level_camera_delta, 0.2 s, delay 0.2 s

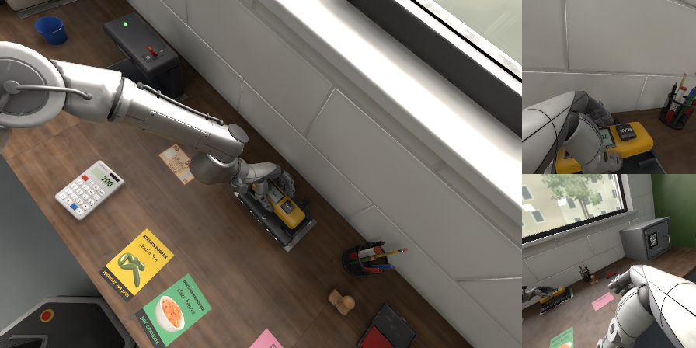R -103 490 -342, 6 61 79, 100 -4 -5, 104, tips 9 -10 133, 25 112 135, 7 113 135, -11 113 131. L 168 680 234, 49 74 -46, -73 5 -68, 50, tips 13 -18 134, 25 -84 136, 7 -84 135, -11 -83 131. Camera 758, 15 90 41, 99 -17 0

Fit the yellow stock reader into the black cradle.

R499500500500500500500 L506506500500500500485t502462489i498523495m500512497r500504500
